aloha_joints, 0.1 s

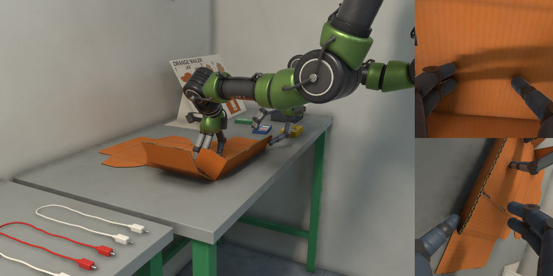R joints 1 -14 109 4 -90 -41, 454 -152 65, 55 47 -69, 52 45 72, 60, tips 0 -39 145, 12 38 147, -12 38 146. L joints -14 14 73 39 -78 94, 543 42 20, 7 1 -100, -5 -100 -1, 71, tips 0 45 145, 12 -44 147, -12 -44 146. Torso joints 710. Base. Camera 39 954 387, 47 -84 -28, -87 -49 -1
[-0.239, 0.241, 1.282, 0.676, -1.362, 1.645, 0.57, 0.000, 0.045, 0.145, 0.012, -0.044, 0.147, -0.012, -0.044, 0.146, 0.010, -0.246, 1.899, 0.067, -1.569, -0.714, 0.47, 0.000, -0.039, 0.145, 0.012, 0.038, 0.147, -0.012, 0.038, 0.146, 0.710, 0.000, 0.000, 0.000]

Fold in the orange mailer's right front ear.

[-0.244, 0.241, 1.246, 0.670, -1.332, 1.628, 0.62, 0.000, 0.051, 0.146, 0.012, -0.043, 0.146, -0.012, -0.045, 0.148, 0.009, -0.112, 1.822, 0.084, -1.642, -0.914, 0.32, 0.000, -0.024, 0.143, 0.012, 0.027, 0.145, -0.012, 0.028, 0.145, 0.709, 0.000, 0.000, 0.000]
